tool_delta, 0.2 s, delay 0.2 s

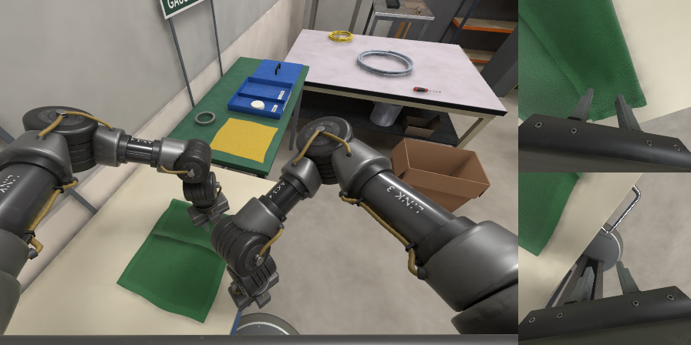R -10 639 112, 3 100 -4, 82 0 57, 40. L -149 640 317, -1 100 0, 83 0 56, 40. Base. Head 0 50. Camera 1549, 0 77 64, 100 0 0

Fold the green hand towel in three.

R500497500500500500500 L501497500500500500500 B496500604
